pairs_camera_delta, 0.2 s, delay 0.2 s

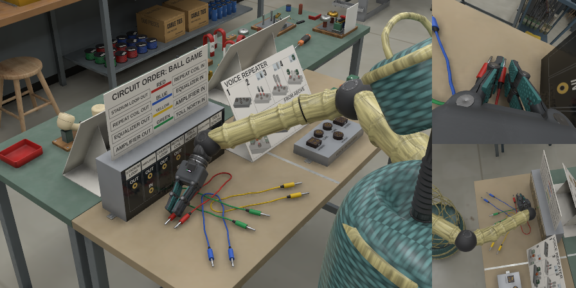R -125 195 1724, -43 86 -29, -86 -29 42, 14. Camera 1139, 0 -84 -55

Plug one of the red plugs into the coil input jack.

position x=+9 y=-51 z=-21 rotation rx=-0.1 ry=+4.4 rz=+3.0 grip=-14
